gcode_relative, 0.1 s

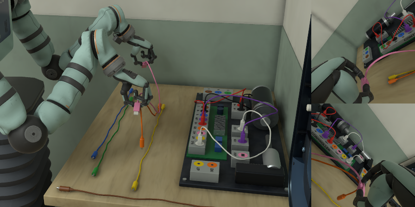R 459 -89 998, 7 -6 -100, 97 -23 8, 5, tips 13 24 92, 15 47 94, 5 37 53. L 475 270 995, 6 4 -100, -97 -24 -7, 5, tips 15 -26 90, 15 -50 92, 6 -37 54. Base. Camera 480 -1176 1484, 2 92 -40, 100 -2 1

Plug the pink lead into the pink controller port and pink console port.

T1 G91 G1 X0.0 Y-2.2 Z-0.3 A0.0 B0.0 C0.0 S0.0
T2 G91 G1 X0.0 Y-2.2 Z0.6 A0.0 B0.0 C0.0 S0.0
M100 (base) -2.1 -18.8 -2.6
